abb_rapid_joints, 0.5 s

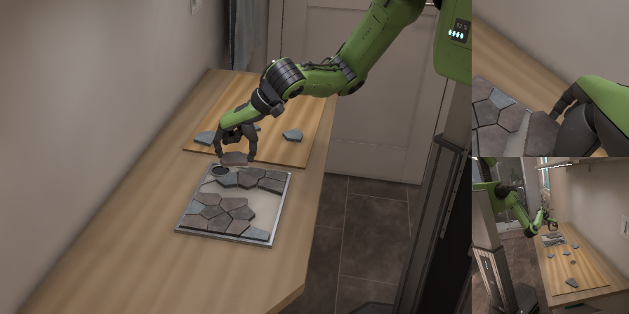R joints -10 32 127 -94 61, 391 -341 116, 0 0 -100, 67 -75 0, 36, tips 15 12 125, 16 81 125, 7 45 63, -10 43 56. Torso joints 819. Base. Camera 960 480 732, -48 -70 -53, -82 57 1
MoveAbsJ [-10.5,32.2,126.8,-94.0,60.7], vmax, fine, tool0;
g_MoveTo 36.3;
Set_thumb [15.3,11.5,124.6];
Set_index [15.7,81.0,125.5];
Set_middle [6.5,44.5,63.1];
Set_ring [-10.1,42.7,56.0];
Set_torso [819.0];
Set_base [0.0,0.0,0.0];

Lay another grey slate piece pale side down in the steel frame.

MoveAbsJ [-10.1,32.3,127.5,-94.9,60.6], vmax, fine, tool0;
g_MoveTo 21.3;
Set_thumb [16.1,30.1,122.4];
Set_index [17.0,63.2,123.3];
Set_middle [6.5,44.6,63.1];
Set_torso [764.1];
